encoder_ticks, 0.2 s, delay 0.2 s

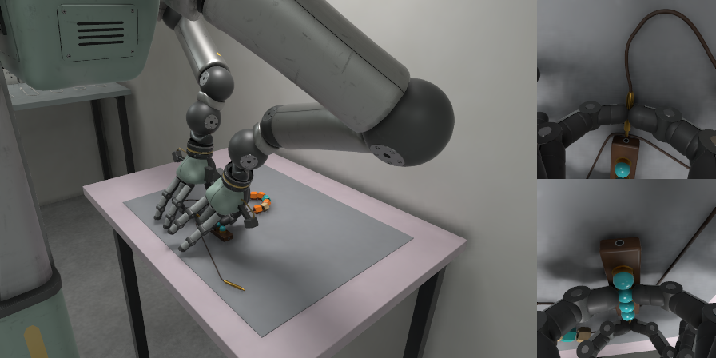R joints 45 43 -94 119 -47 -30 -36, 268 -39 13, -7 42 -91, -100 -2 7, 9, tips 0 -15 127, 23 99 133, 0 11 129, -23 99 132. L joints 74 13 -123 111 -62 -17 6, 266 59 7, -18 3 -98, 98 1 -18, 0, tips 0 11 130, 23 -78 145, 0 -6 132, -23 -79 145. Torso joints 890. Base. Camera -137 -668 487, 60 67 -43, 75 -66 2
2558,2536,978,3403,1510,1706,1642,9,0,-15,127,23,99,133,0,11,129,-23,99,132,2894,2192,652,3310,1347,1859,2121,0,0,11,130,23,-78,145,0,-6,132,-23,-79,145,890,0,0,2048

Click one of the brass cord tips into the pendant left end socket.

2554,2534,976,3394,1516,1708,1633,0,0,-9,125,23,88,140,0,-1,123,-23,89,139,2893,2189,653,3308,1347,1860,2121,0,0,-13,108,23,-78,145,0,29,92,-23,-79,145,890,0,0,2048
